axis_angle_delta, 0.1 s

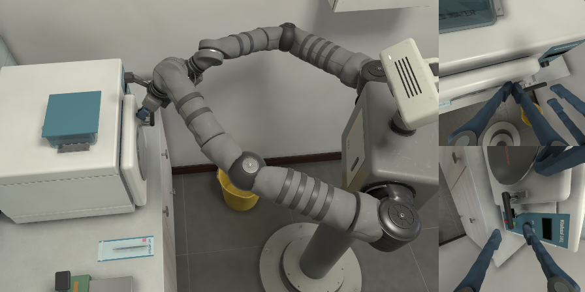R 737 -191 1077, 68 20 -70, 67 20 71, 52. L 760 -53 1130, 49 -7 -87, -14 -99 0, 0. Camera 390 666 2073, 9 -56 -82, -99 -17 1

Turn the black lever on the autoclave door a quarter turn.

right position: 0.6 0.2 -0.7
left position: 0.4 0.2 0.0; rotation: 0.22 -0.83 -0.51 0.5
